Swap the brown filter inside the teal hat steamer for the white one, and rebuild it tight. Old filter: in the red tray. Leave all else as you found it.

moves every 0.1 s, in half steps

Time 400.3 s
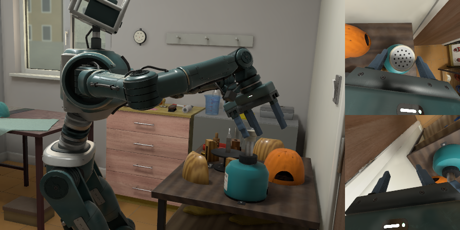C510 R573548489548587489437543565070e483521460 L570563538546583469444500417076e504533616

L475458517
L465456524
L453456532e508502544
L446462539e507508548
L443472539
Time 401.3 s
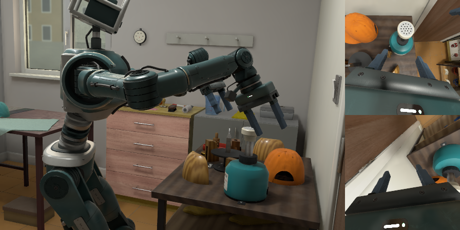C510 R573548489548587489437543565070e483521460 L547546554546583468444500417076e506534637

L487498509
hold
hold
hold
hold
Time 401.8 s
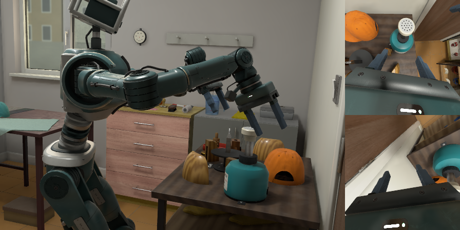C510 R573548489548587489437543565070e483521460 L546546555546583469444500417076e506534638

hold
hold
hold
hold
hold
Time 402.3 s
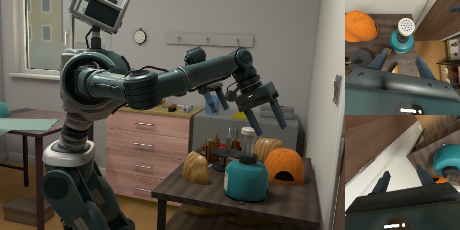C510 R573548489548587489437543565070e483521460 L546546555546583469444500417076e506534638

done
